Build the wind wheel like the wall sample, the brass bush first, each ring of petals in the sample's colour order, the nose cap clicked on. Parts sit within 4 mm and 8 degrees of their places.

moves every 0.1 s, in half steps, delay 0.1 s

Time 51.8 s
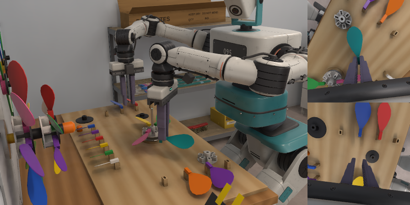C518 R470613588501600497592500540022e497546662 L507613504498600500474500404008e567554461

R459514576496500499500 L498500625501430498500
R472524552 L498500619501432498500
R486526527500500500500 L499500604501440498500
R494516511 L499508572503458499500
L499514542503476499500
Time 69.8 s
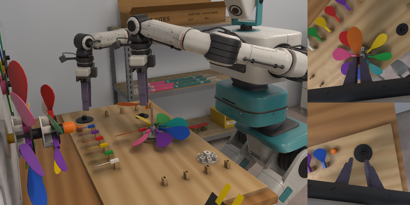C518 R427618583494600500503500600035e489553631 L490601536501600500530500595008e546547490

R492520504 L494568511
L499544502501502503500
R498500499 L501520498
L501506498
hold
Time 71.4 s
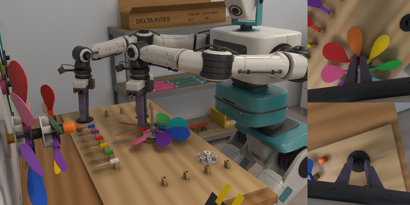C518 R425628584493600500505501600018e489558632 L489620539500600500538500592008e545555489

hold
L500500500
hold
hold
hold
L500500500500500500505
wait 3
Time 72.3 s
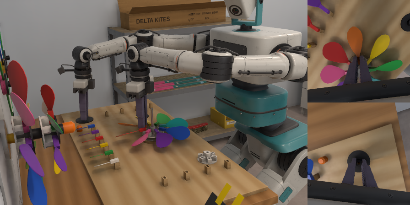C518 R425628584493600500505501600018e489558632 L489620539500600500538500592008e545555489

hold
hold
hold
hold
R500484500 L500482500
R503464499 L500462500
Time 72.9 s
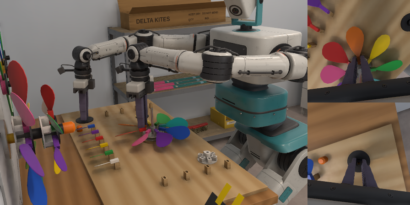C518 R425627584493600500505501600018e489557632 L488619538500600500538500592013e545554489

R512436492e504462500 L500432500
R529416481 L503412499
R554402463 L510412491500498500500
R580404447 L522430481498496499523
R595422435 L548460458500490500500
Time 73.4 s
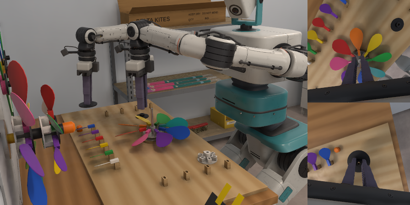C518 R437605576492600500505501600018e491545634 L491598536500600500537500593013e548544489

R601444431 L573484436500486500500
R604470428 L588496420501484498500e568494404
R603490430 L594500413501482498500
R602500431 L599504411501480498500
R603502430e508482460 L599510411501480498500
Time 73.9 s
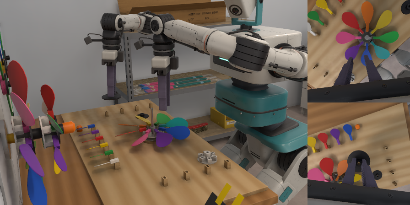C518 R465597557492600500505500600018e493538629 L514596515499600500522500598036e568544463

R604502428e511480453 L599534411499482497500
R601500429 L598560415499482497500
R595500433 L586584425501484496500
R589500439 L570594439501486496500
R565500456 L541576464499492497500e557532479
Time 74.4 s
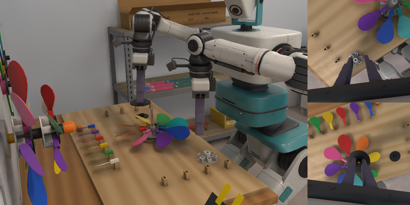C518 R492597538492600500505500600018e497534614 L538613494500600501506499600036e596555446

R540500472 L518550485e524514492
R518500487 L506524496
hold
hold
hold
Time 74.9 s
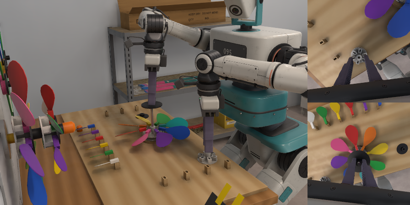C518 R498597535493600500505501600018e498533610 L541620492500600500505500600036e599557445

R499506502 L497510501500498500500
R500512500 L497518503
R500514500 L499522504
R500518500 L499520502
R500538500 L500514500
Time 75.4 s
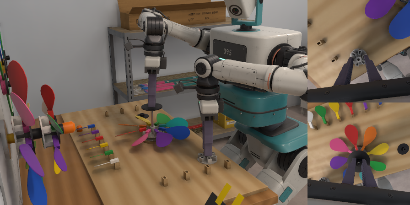C518 R498600535493600500505501600018e497535610 L540624492500600500504500600036e599559445

R500562500 L500508500499500502476
R500572500
R500568500e493524497
R500544500
R502520501500500500520
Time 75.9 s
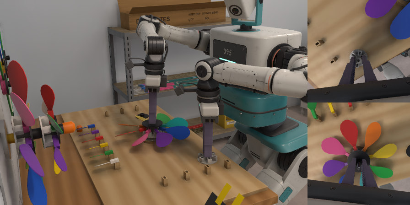C518 R498616535493600500505501600018e495541609 L540625492499600500504500600018e599560445

hold
hold
hold
hold
hold
R498482499
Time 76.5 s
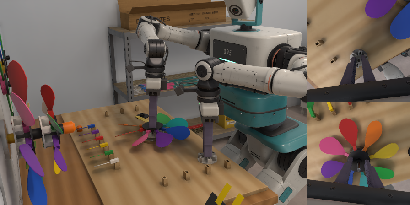C518 R498617535493600500505500600038e495541609 L540625492499600500504500600018e599560445

R498462499 L500498500
R500432500 L500486500
R500412500 L497466501
R500416500 L489438511500502500500
R497436503500498500500 L476414523501504498500
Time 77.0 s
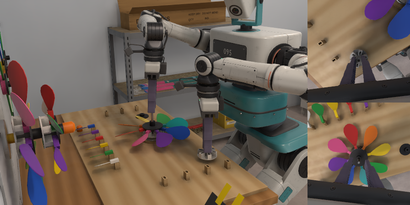C518 R498599535493600500505501600038e497534610 L539618493499600500505500600018e597557446

R474464507500494500500 L453404546501508498500e429448529
R446488514501488503484 L429404570500512500500e403440547
R412500523501480503500 L416422582499514502500e393448563
R386500530501476503500 L414446587500514500500e396462572
R376504535499474502500 L411472589500514500500e405474578
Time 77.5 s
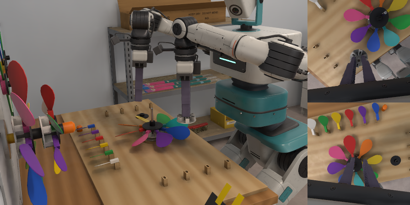C518 R480594540492600499491500600022e496535614 L521595512501600500515500599018e572543460

R372510533499472504500 L412492587501514503500
R373534532499472504500 L414502583500512504500
R376560530500472504500 L421504575501512503500
R391584528500476504500 L441502555501510503500
R413594521500480504500 L464502534501506503500
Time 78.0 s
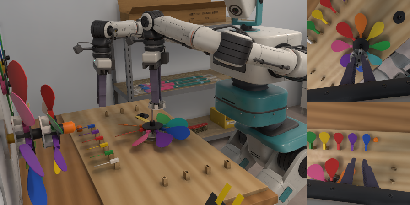C518 R446606549491600496466500594022e492546614 L500594533501600500527500596018e552541482

R447576510499488504500 L482502515
R478550502499494504500
R494522500 L500500500499500502500
R498506499 L501500498
hold
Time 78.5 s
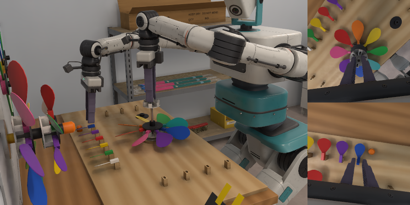C518 R439618550489599495460500592022e491553614 L497594535499600500528500596018e551541484

hold
hold
hold
R501510498500498500500 L502506501
R501518496500496500500 L502512501498500499500
R501520498 L500514500
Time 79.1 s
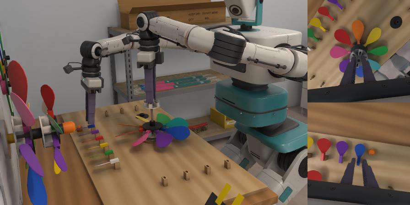C518 R439620550489599495459500591022e491554614 L497595535499600500528501596018e551542484

R500518500 L499514502
R500512500 L500528500
R500508500500500500486 L500544500
L500552500
L500548500
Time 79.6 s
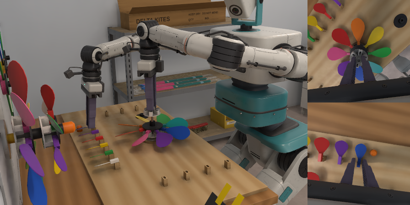C518 R439623550489599495459500591018e491555614 L497605535499600499527501596018e550547483

L500532500
L500516500500500500520
hold
hold
hold
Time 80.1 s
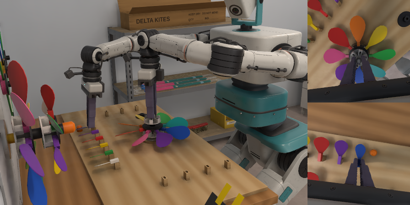C518 R439623550489599495459500591008e491555614 L497609535499600499528501596030e550549482

hold
hold
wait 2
L500484500
R500498500 L501466498
R500484500 L501450496500496500500
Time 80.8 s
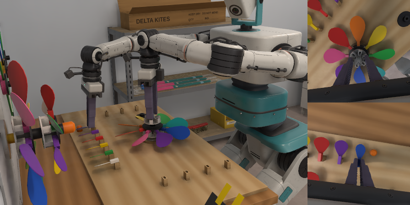C518 R439623550489599495459500591008e491555614 L497607535499600499528501596038e550547482

R501466498 L506446489500490500500
R505438498500504500500 L521464467500468500500e524474475
R516422497500508500500 L533486440501442498503
R542428490500524500500e509452510 L547496415501418498500
R570448485499540502500 L557500399500402500500
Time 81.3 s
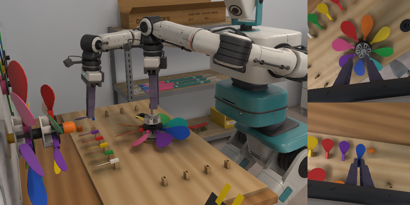C518 R442609549489599495464500593008e492547614 L503598525500600499495501600038e559542472

R595472480499556502500 L561500393500396500500
R613490478499566502500 L561500395501394498500
R620500476501570503500 L561500395501394498500e591500438
R620502476501570503500 L559500394500396500500e595500446
R615502477501566503500 L559500394500396500500e596504455
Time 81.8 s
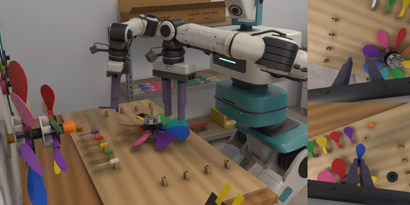C518 R470603543485599503520500598008e495538614 L520598496500600500413500550041e584542453

R606500480499560502500 L558504396501398498500
R578500484500546500500 L555516405501406498500
R548500490500530500500 L547528419498418499500
R523502496501514498500 L531536445498446499500
L515536471498472499500
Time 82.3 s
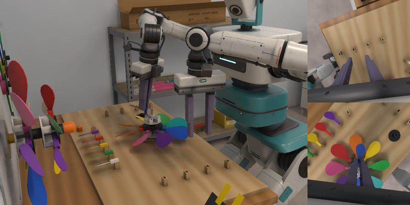C518 R492603539485598510559501581008e498534608 L534602470499600501406500466041e605548446

L504522489
hold
L500500500500500500500
hold
hold
R498504499
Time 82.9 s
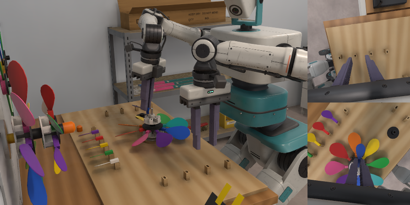C518 R492604539486598510559500581008e498534607 L535606468500600500409500459041e606549445

R498508499499502502500
R498510499
R500510500
R500512500
R500514500
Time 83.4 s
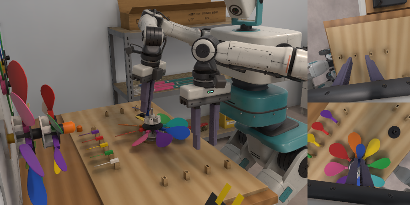C518 R491606539485598510560501580008e498535607 L535606468500600500409500459041e606549445

R500514500
R500512500
hold
R500502500
hold
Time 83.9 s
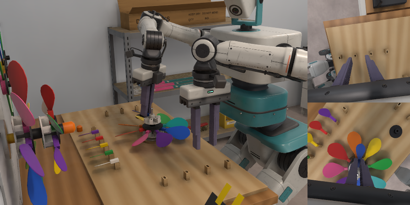C518 R491609539485598510560501580008e497536607 L535606468500600500409500459041e606549445

hold
hold
hold
R500500500500500500505
hold
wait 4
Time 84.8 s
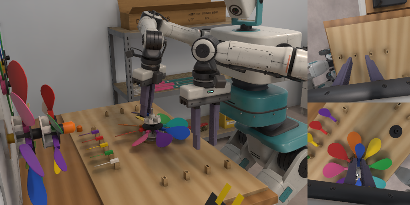C518 R491609539485598510560501580013e497536607 L535606468500600500409500459041e606549445

hold
hold
R500484500
R498468499500498500500
R487466495500490500500
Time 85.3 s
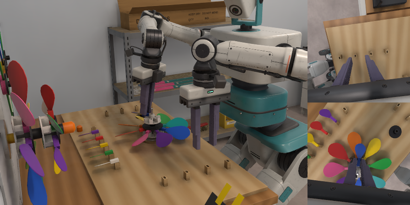C518 R491605539485598510559501580013e498535608 L535606468500600500409500459041e606549445

R470474489500478500509
R437486474501454503500
R405498462502432505500e501516481
R388508456502418505500e498526476 L500500500
R383518452502414505500e498538471
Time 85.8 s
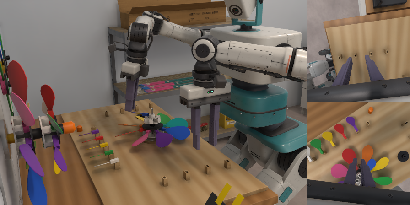C518 R472602531480598503514500599013e498538604 L535606468500600500409500459041e606549445

R391546455500420506500e495548473
R406572461498430506500
R435568474498452506500
R467550486499476504500
R488526493499490504500
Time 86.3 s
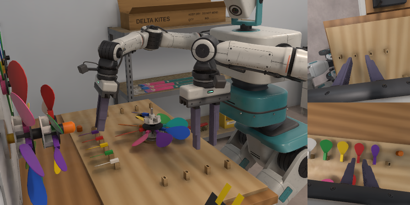C518 R451617523479597491462500592022e497551597 L535606468500600500409500459041e606549445

hold
R500500500
hold
hold
R500508500
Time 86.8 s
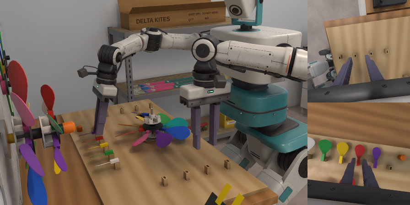C518 R451618523478597491460500592022e497551597 L535606468500600500409500459041e606549445

R500516500
R500520500
R501518498
R501514498
R500508500
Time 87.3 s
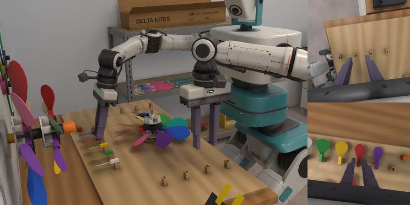C518 R451622522478597491460500592022e497554597 L535606468500600500409500459041e606549445

hold
hold
R500500500500500500486
hold
hold
hold
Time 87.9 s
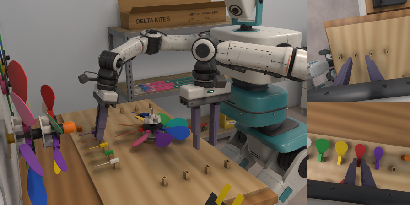C518 R451623523478597491460500592009e496554597 L535606468500600500409500459041e606549445

hold
hold
R500484500
R502464501500498500500
R508434501500494500500
R519418501500488500500
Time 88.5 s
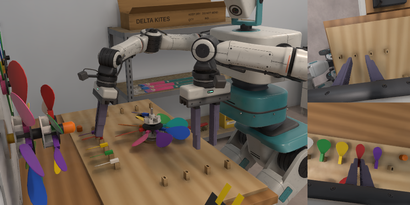C518 R451617523478597490459500591008e497550598 L535606468500600500409500459041e606549445

R550426504499468502500
R585450508499444504500
R611476512497426503500
R626492511497416503500
R630500512497416501500
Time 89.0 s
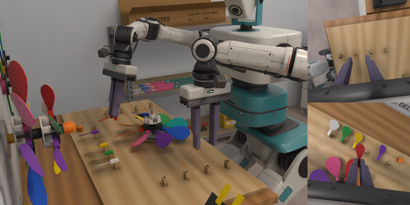C518 R472603525482596479422499562008e493542615 L535606468500600500409500459041e606549445

R622502511496422499500
R591504508496440499500
R557502506498462499500
R529502502501482498500
hold
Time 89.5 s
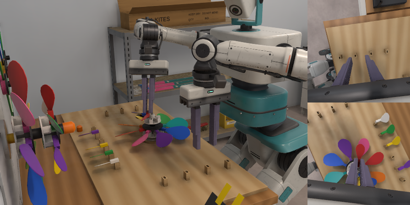C518 R496602527495595470401499512008e491544622 L535606468500600500409500459041e606549445

hold
hold
R501504503498500499500
R501508503496500499500
R499512502
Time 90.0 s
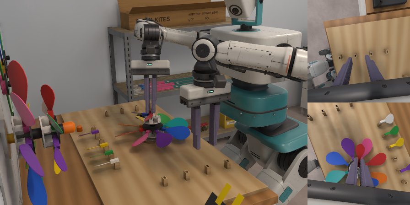C518 R497603527496595469401500512008e491545623 L535606468500600500409500459041e606549445

R500512500
R500512500
R500512500
R500514500e500498500
R500512500
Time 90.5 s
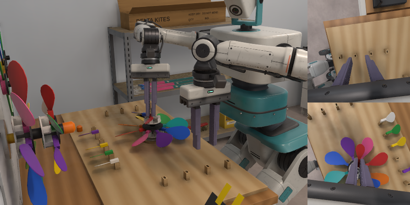C518 R497607527497595469401500512008e491547623 L535606468500600500409500459041e606549445

R500506500
hold
hold
hold
R500500500500500500505
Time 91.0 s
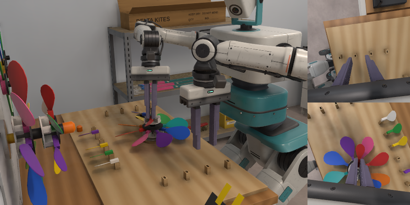C518 R497608527497595469401500512008e491547623 L535606468500600500409500459041e606549445

hold
hold
hold
hold
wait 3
R500486500
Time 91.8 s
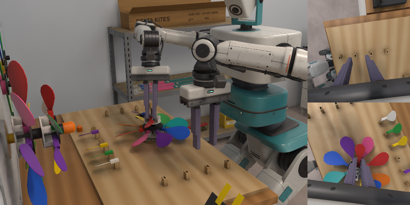C518 R497608527497595469401500512013e491547623 L535606468500600500409500459041e606549445

R500472500500502500500
R494474500500506500500
R480486503503512499509
R448494508505528498500
R416498513507546498500
